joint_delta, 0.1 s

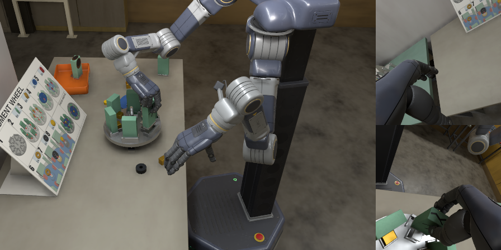R joints 2 47 -44 73 71 -108 -84, 397 32 166, 0 0 -100, -75 66 0, 19, tips 15 29 124, 24 63 126, 6 63 125, -9 40 60, -21 40 54. L joints 75 32 -21 120 46 -116 -22, 341 420 274, 0 0 -100, -100 0 0, 96, tips 15 12 123, 21 -106 124, 4 -106 125, -13 -107 122, -28 -104 102. Torso joints 662. Base. Camera 527 1099 987, -19 -74 -64, -98 22 4

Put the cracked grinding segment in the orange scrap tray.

R560564448544586511592486t503527490i497485495m499488495r500501497l500500499 L500501500501501499501500 B500500500
